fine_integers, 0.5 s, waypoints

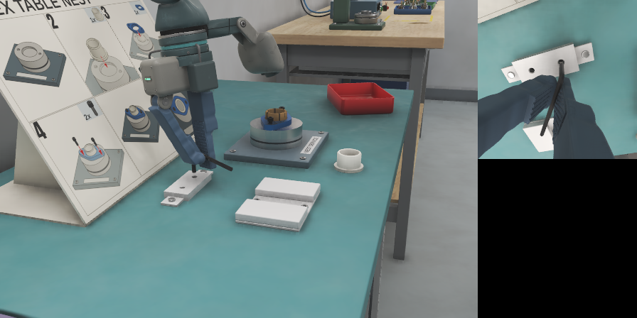R 531 374 42, -15 -2 -99, -17 -98 4, 4. Camera 19 829 297, 65 -67 -35, -72 -69 -2
53135,37392,4177,30926,-2689,-2365,353

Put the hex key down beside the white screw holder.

53207,37399,3131,30995,-2773,-2342,0
